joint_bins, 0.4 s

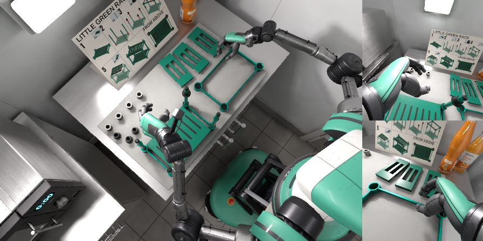R joints 61 62 -47 90 81 -55 28, 608 -287 65, 1 44 -90, 100 -1 0, 28, tips 15 26 124, 24 68 125, 6 68 125, -10 41 66, -21 39 59. L joints 63 31 -25 108 39 -89 78, 611 131 248, 31 -60 -74, -89 -46 -1, 40, tips 15 -20 125, 24 -75 125, 7 -75 126, -10 -40 66, -21 -39 59. Torso joints 227. Base. Camera 382 273 1069, 17 -20 -97, -76 -65 0

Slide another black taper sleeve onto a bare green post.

127 128 128 128 128 129 128 74 128 128 128 128 128 128 128 128 128 128 128 128 128 128 128 122 150 154 98 153 153 95 107 128 128 128 128 128 128 128 128 128 128 128 128 128 128 128 129 128 128 128
